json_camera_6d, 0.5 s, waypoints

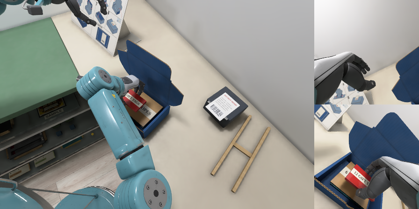R -99 -28 638, -2 51 86, 65 -65 39, 53, tips 15 12 124, 21 80 125, 4 81 125. L -191 -284 548, 43 35 83, -67 74 3, 33, tips 15 -23 125, 21 -71 125, 4 -71 125. Base. Camera 644, 2 -51 -86
{"right": {"position": [-0.099, -0.028, 0.638], "rotation": [-0.759, -0.568, 0.317, 0.650, -0.649, 0.394], "gripper": 0.053, "thumb": [0.015, 0.012, 0.124], "index": [0.021, 0.080, 0.125], "middle": [0.004, 0.081, 0.125]}, "left": {"position": [-0.191, -0.284, 0.548], "rotation": [0.605, 0.569, -0.557, -0.669, 0.743, 0.033], "gripper": 0.033, "thumb": [0.015, -0.023, 0.125], "index": [0.021, -0.071, 0.125], "middle": [0.004, -0.071, 0.125]}, "base": [0.000, 0.000, 0.000]}

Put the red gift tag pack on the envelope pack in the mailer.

{"right": {"position": [-0.099, -0.028, 0.638], "rotation": [-0.759, -0.568, 0.317, 0.651, -0.649, 0.394], "gripper": 0.039, "thumb": [0.015, 0.020, 0.124], "index": [0.021, 0.074, 0.125], "middle": [0.004, 0.079, 0.125]}, "left": {"position": [-0.190, -0.253, 0.622], "rotation": [0.641, 0.082, -0.763, -0.382, 0.896, -0.225], "gripper": 0.033, "thumb": [0.015, -0.023, 0.125], "index": [0.021, -0.071, 0.125], "middle": [0.004, -0.071, 0.125]}, "base": [0.000, 0.000, -0.001]}
